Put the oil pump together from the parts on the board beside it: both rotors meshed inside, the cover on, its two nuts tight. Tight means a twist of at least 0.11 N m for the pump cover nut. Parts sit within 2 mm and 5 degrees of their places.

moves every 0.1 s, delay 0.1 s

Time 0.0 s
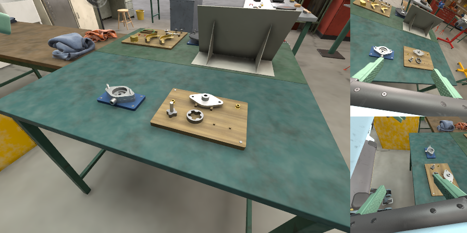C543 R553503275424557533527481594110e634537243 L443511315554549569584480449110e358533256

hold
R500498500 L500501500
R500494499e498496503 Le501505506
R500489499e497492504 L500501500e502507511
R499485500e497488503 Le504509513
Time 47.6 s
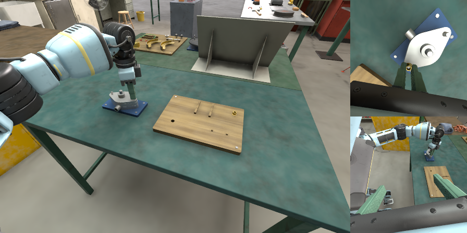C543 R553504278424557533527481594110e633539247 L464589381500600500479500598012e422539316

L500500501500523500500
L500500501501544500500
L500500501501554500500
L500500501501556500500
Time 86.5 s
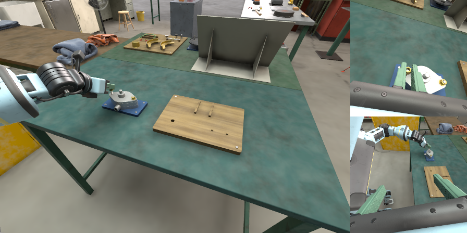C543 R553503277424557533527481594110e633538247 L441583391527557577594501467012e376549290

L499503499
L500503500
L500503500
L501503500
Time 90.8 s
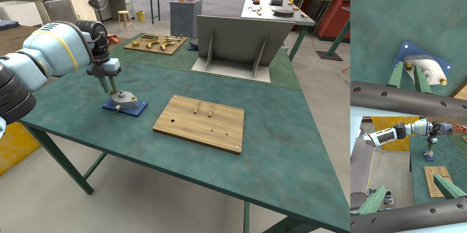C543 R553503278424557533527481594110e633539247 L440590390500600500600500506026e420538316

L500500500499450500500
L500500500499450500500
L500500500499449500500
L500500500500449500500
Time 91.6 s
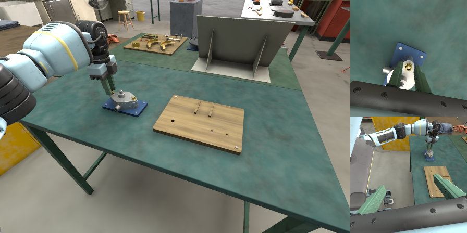C543 R553503278424557533527481594110e633539247 L440590390500600500511500599026e419539316

L500500500500475500500
L500500500500489500500
hold
hold
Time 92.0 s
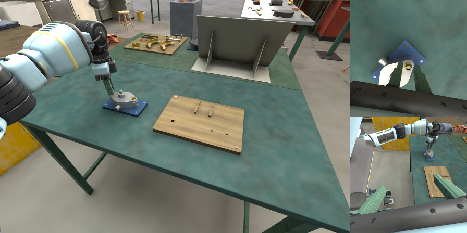C543 R553503278424557533527481594110e633539247 L440589390500600500480500598026e419539316

L500500500500501500474
hold
hold
hold
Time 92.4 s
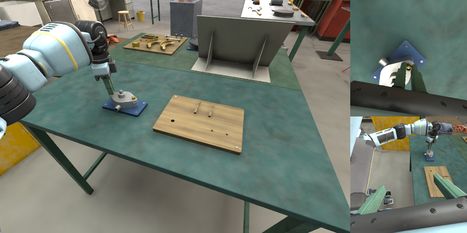C543 R553503278424557533527481594110e633539247 L440589390500600500481500598012e419539316

L500500500500512500500
L500500500501534501500
L500500500501549501500
L500500500501554500500
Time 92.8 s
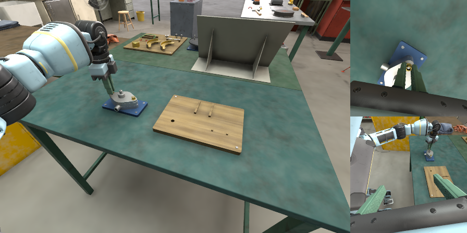C543 R553503278424557533527481594110e633539247 L440589390500600500514500599012e419539315

L500500500501555500500
L500500500501556500500
L500500500501555501500
L500500500501555501500
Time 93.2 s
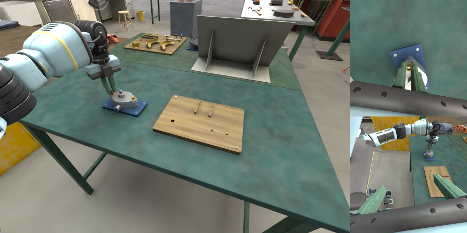C543 R553503278424557533527481594110e633539247 L440590390500600500587500549012e419539316

L500500500501555500500
L500500500501555500500
L499500500501555500500
L499500500501555500500
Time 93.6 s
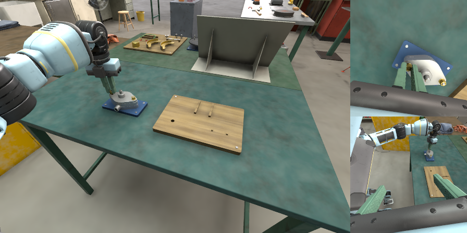C543 R553503278424557533527481594110e633539247 L440590390500600500598500480012e419539316

L499500500501555501500
L499500500501555501500
L499500500501555500500
L499500500501555500500
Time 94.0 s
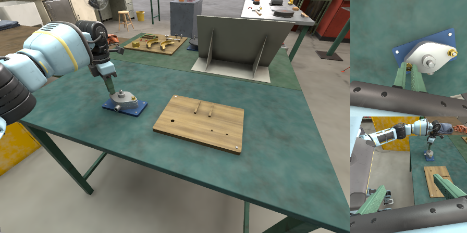C543 R553503278424556533527481594110e633539247 L440590390500600500543500410012e419538316

L499500500501555501500
L499500500501556501500
L499500500501555501500
L499500500501555500500
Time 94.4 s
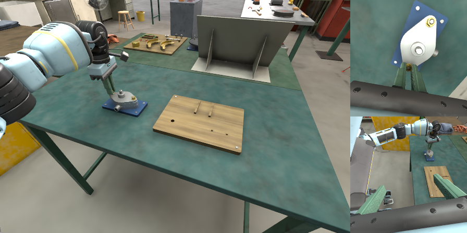C543 R553503278424556533527481594110e633539247 L440590390500600500472500404012e419538316

L499500500501555500500
L499500501501555501500
L499500501501549501500
L499500501501539500500
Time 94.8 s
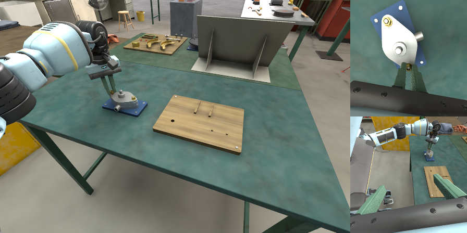C543 R553503278424556533527481594110e633539247 L440590390500600500408500461012e419538316

L499500501501525500510
L499500501501511500508
hold
hold
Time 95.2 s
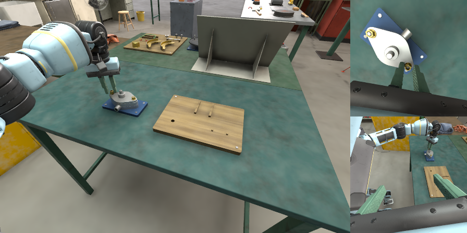C543 R553503278424557533527481594110e633539247 L440590390500600500402500483020e419538315

L501500500500500500500
hold
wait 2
L500500500500477500500
L500500500499454500500
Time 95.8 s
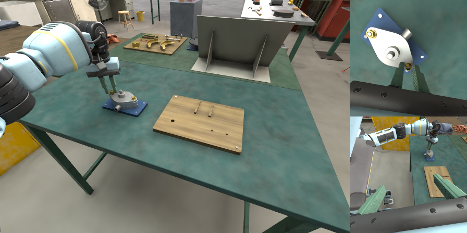C543 R553503278424557533527481594110e633539247 L440590390500600500402500479020e419538316

L500500500499445500500
L500500500499444500500
L500500500499444499500e499497499
L500500500500443499500
